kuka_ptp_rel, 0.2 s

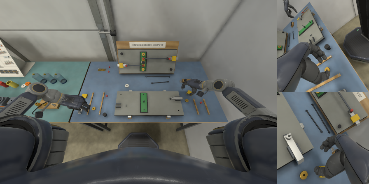R joints 87 70 -107 91 86 -41 -30, 454 -361 90, 1 -2 -100, 87 50 -1, 52, tips 15 14 124, 24 80 125, 7 80 125, -10 41 66, -21 39 59. L joints 97 73 -107 93 110 -78 -99, 303 359 108, 0 0 -100, 0 100 0, 32, tips 15 -24 124, 24 -70 125, 6 -70 125, -10 -40 66, -22 -39 60. Torso joints 698. Base. Head 0 60. Camera 99 0 692, 50 0 -87, 0 -100 0

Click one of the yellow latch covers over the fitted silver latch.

R: PTP_REL {A1 -4.54, A2 -1.57, A3 6.23, A4 -13.71, A5 13.27, A6 -10.24, A7 -24.09}
R: GRIP(51.9)
L: PTP_REL {A1 -0.06, A2 0.00, A3 0.01, A4 -0.04, A5 0.01, A6 0.00, A7 0.02}
L: GRIP(31.9)
